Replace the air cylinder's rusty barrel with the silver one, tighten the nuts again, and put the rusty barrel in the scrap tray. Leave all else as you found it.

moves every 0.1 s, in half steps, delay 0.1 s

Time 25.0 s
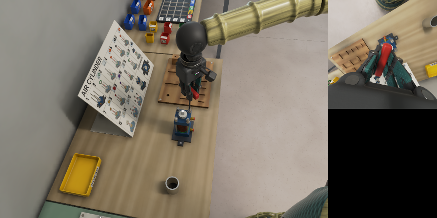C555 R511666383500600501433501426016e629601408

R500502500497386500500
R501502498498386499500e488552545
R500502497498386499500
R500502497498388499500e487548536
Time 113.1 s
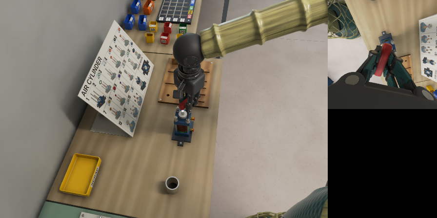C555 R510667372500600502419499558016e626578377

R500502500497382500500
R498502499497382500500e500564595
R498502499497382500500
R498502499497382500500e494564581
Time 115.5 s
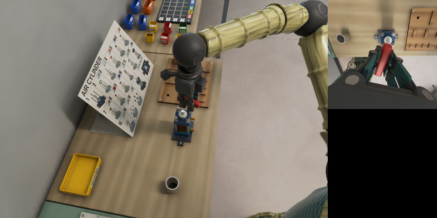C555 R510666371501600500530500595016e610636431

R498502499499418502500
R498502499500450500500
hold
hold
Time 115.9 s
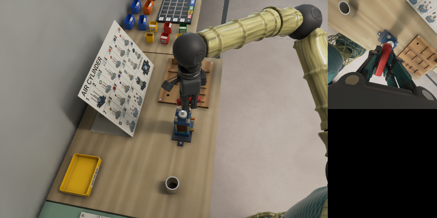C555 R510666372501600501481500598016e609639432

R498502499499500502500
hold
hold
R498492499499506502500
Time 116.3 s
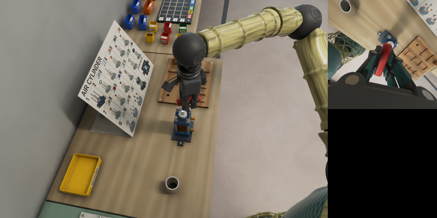C555 R510666372501600500481500598016e609639432

R498484499499514502500e500496497
R498482499499538502500e504490495
R500488497502564501500e509480492
R501494498501586498500e512472489
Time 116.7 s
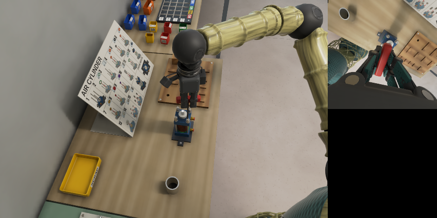C555 R509664372500600500508500600016e610637431

R501498498500600500500
R500498500500606500500e517466486
R500498500500608500500
R498500499501608498500e516468485
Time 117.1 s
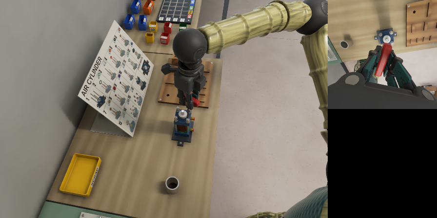C555 R510664372500600499575500566016e614629428

R500500497501608498500
R501498498502606501500e517466483
R500498500502608501500
R500498500500608500500e515466479
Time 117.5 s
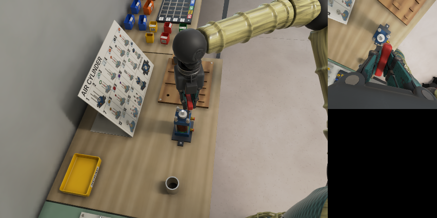C555 R510664372500600500600500492016e617622424

R500498500500610500500
R500498500500612500500e516462475
R501498498500612500500
R498500499501612498500e513458469
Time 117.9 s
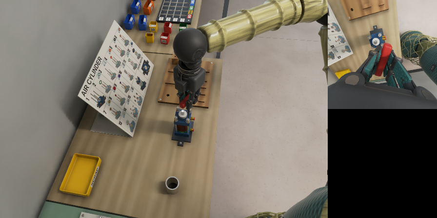C555 R510664372500600500561500421016e621613419

R501498498501612498500
R501498498500612500500e516454463
R501498498500612500500
R500500500500612500500e512452455
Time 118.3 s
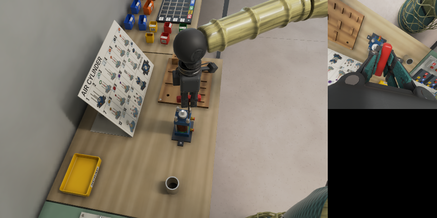C555 R510664372500600500483499402016e624603410

R498498499501614498500e512452449
R498498499501618498500
R500498500502618501500e511444435
R501498498502618501500e509446434
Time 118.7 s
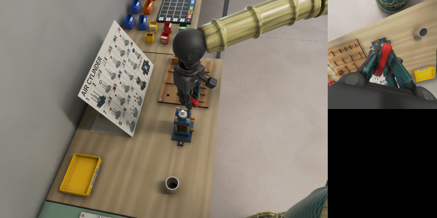C555 R509664372500600500414500450016e626592398

R501498498500618500500
R501498498500618500500e501444416
R500498497501618498500
R500500500501618498500e492448404
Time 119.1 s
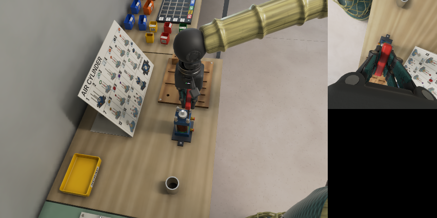C555 R510664372500600500406500535016e627580380

R500498500500618500500
R500498500500616500500e486456396
R501498498501600498500e486470425
R498500499501578498500e493488465
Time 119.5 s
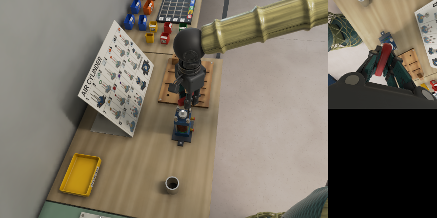C555 R510663372500600500463500593016e624571360

R499504502500550500500e498498490
R502506501500528500500e498500499
R501506498500512500500
R498508499
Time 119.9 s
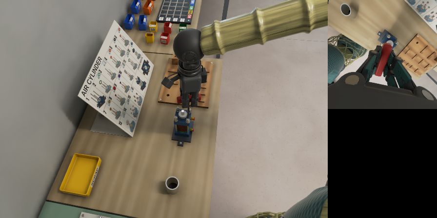C555 R510665372500600500488500599016e624571359

R500508500
R500508500
R501506498
R500508497
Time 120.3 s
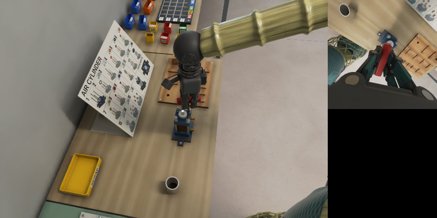C555 R510666372500600500488500599016e623571359

hold
hold
R500502500500468500500e509512536
R500502500500434500500
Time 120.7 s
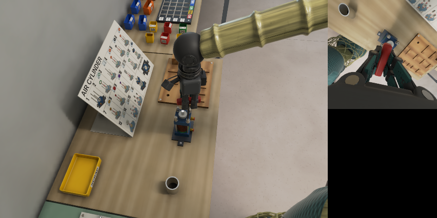C555 R510667372500600501479499598016e623571361

R500502500497406500500e516538595
R500502500497390500500e514550610
R499502502497382500500e511558610
R499502502497380500500e507562606
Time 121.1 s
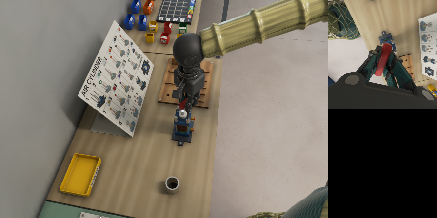C555 R510666372501600501417500556016e626580381

R498502499497380500500
R498502499497380500500e498562588
R498502499497380500500
R498502499497380500500e492564577
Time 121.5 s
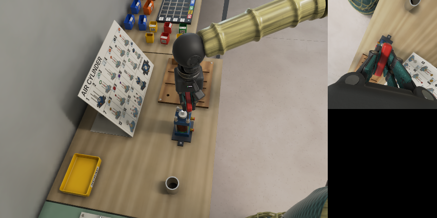C555 R509666372500600502404501471016e625592398

R498502499497382500500
R498502499497384500500e489560562
R500502497497386500500
R501502498497386500500e487554549
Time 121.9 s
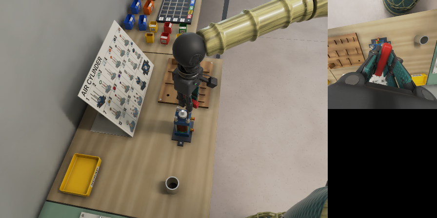C555 R509666372500600501459500409016e623604411

R501502498498386499500
R501502498498386499500e482552540
R501502498498386499500
R501502498498386499500e483548533
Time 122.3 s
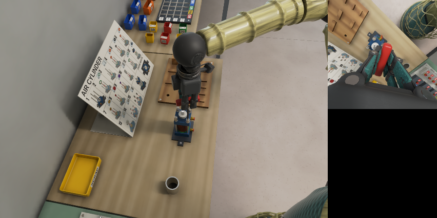C555 R509666372499600500541500409016e620614419

R501502498500388500500
R501502498500390500500e482542527
R501502498500390500500
R500502500500392500500e482538521
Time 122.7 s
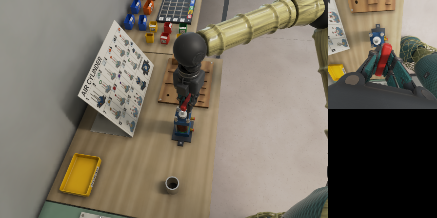C555 R509666371499600500595500468016e617623425

R500502500500392500500
R500502500500390500500e483538520
R500502500500392500500
R500502500500392500500e483536517
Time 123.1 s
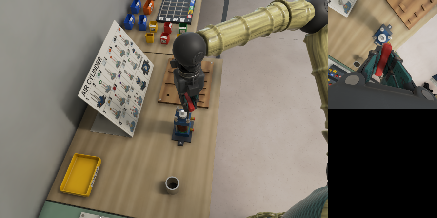C555 R509666371500600499589500546016e613630429

R500502500502392501500
R500502500502390501500e485534514
R500502500499392502500
R499502502499398502500e487532512
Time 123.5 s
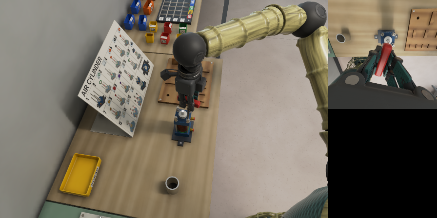C555 R510666371501600500528500596016e610637431

R498502499499408502500
R498502499500436500500
R498502499500472500500
hold
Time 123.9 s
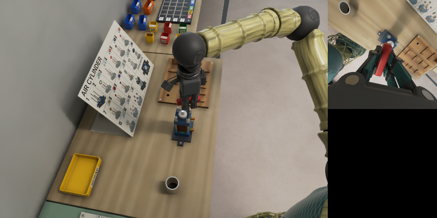C555 R510666372501600500482500598016e608641433

hold
R498492499499504502500e499504502
R498484499499512502500
R498482499500536503500
